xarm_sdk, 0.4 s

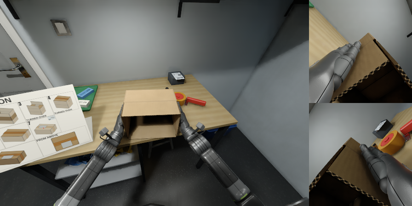R 503 -198 105, 62 78 2, 78 -62 3, 30, tips 56 104 74, 27 143 97, 4 154 102, -18 145 98, -40 122 85. L 531 -42 105, 30 -95 2, -95 -30 -3, 30, tips 55 -104 75, 27 -144 97, 4 -153 102, -17 -145 98, -40 -123 85. Base. Head -15 38. Camera 99 -23 558, 73 -20 -66, -25 -97 1
right.set_servo_cartesian([502.8, -198.3, 105.2, 59.4, -88.1, 172.2])
right.set_gripper_position(263)
right.move_thumb(55.8, 103.9, 74.5)
right.move_index(26.8, 143.4, 97.0)
right.move_middle(3.9, 153.7, 101.8)
right.move_ring(-17.5, 144.7, 97.9)
right.move_little(-39.9, 122.4, 85.5)
left.set_servo_cartesian([531.0, -42.5, 105.2, -61.1, -87.8, 168.4])
left.set_gripper_position(262)
left.move_thumb(55.0, -103.8, 74.7)
left.move_index(26.9, -143.5, 97.0)
left.move_middle(4.3, -153.2, 101.6)
left.move_ring(-17.3, -144.7, 97.5)
left.move_little(-39.8, -122.8, 85.0)
base.move(0.0, 0.0, 0.0)
head.move(-14.6, 38.4)

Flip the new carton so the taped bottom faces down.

right.set_servo_cartesian([505.7, -188.3, 119.2, -113.0, -89.1, -15.0])
right.set_gripper_position(261)
right.move_thumb(55.8, 104.2, 74.6)
right.move_index(26.8, 143.5, 96.9)
right.move_middle(3.9, 153.6, 101.8)
right.move_ring(-17.5, 144.8, 97.7)
right.move_little(-40.0, 122.4, 85.4)
left.set_servo_cartesian([530.8, -52.3, 120.0, 102.1, -88.9, 5.8])
left.set_gripper_position(265)
left.move_index(26.9, -143.7, 95.8)
left.move_middle(4.3, -153.1, 101.7)
left.move_ring(-17.4, -144.9, 97.4)
left.move_little(-39.4, -122.5, 85.3)
head.move(-14.6, 38.5)
